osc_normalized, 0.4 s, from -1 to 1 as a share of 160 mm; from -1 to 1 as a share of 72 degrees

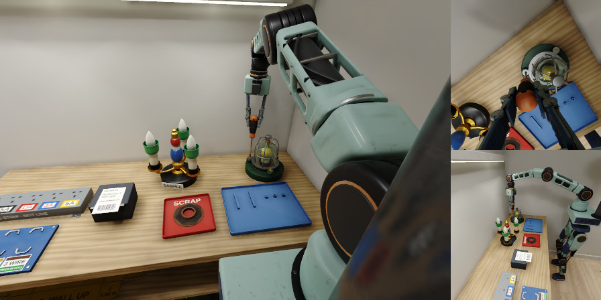R 710 -54 233, 0 0 -100, -35 -94 0, 31. Base. Camera -87 187 580, 85 -13 -51, -14 -99 2

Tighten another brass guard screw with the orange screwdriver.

[-0.017, -0.001, -0.001, 0.000, -0.002, -0.713, 1.00, 0.000, 0.000, 0.000]
